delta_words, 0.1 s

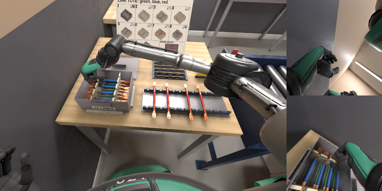R -201 405 358, -7 100 2, -98 -7 17, 4, tips 15 32 124, 16 61 125, 7 43 72, -9 40 63, -21 39 57. L -269 288 47, 33 -61 71, 89 46 -2, 21, tips 15 -29 124, 21 -64 126, 4 -65 125, -12 -65 122, -28 -67 110. Base. Head -10 49. Camera 481, 1 81 59, 100 -1 0

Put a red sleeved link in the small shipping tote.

R right 10 up 19 near 1 tipaway 0 close 1t500500500i500500500m500500502r500500501l500500501 Lt500500500l500500500
